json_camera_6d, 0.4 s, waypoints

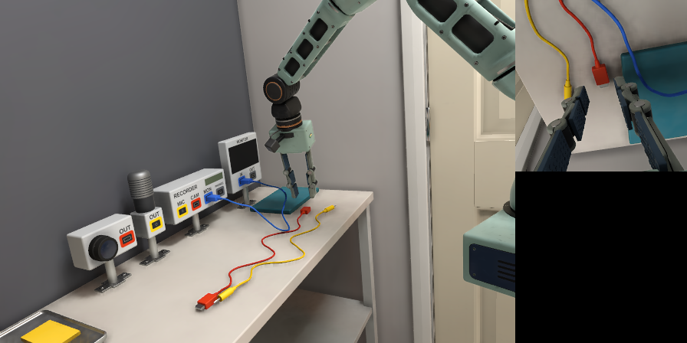R 120 46 1028, 23 88 43, -90 2 44, 37. Camera 360, -13 -97 -23
{"arm": {"position": [0.120, 0.046, 1.028], "rotation": [-0.381, 0.483, -0.788, -0.896, 0.016, 0.443], "gripper": 0.037}}

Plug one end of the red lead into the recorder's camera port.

{"arm": {"position": [0.125, 0.090, 1.039], "rotation": [-0.380, 0.483, -0.789, -0.897, 0.016, 0.442], "gripper": 0.036}}
